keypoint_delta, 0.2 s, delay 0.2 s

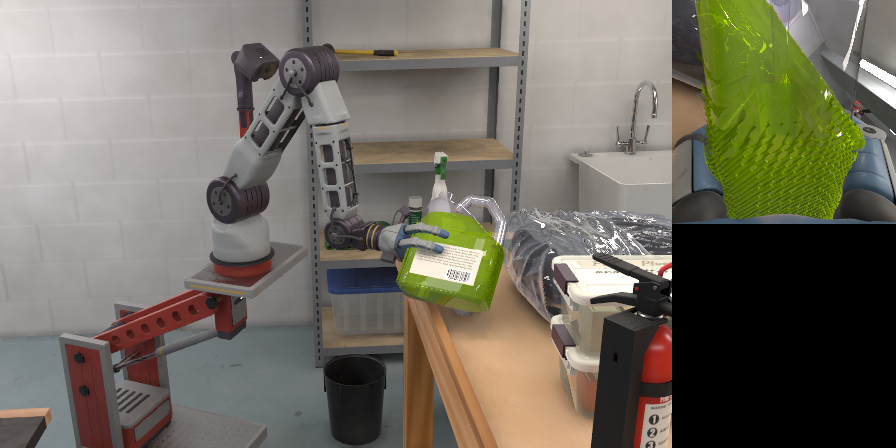R 223 541 1451, 86 4 -51, -32 -74 -60, 80, tips 17 -51 147, 18 45 148, -18 44 148, -18 -52 146. Base. Camera 702, -1 31 95, 100 2 0

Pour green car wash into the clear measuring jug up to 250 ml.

R507501515493491482508498517t501524498i500470494m500472494r500538496 B500500500
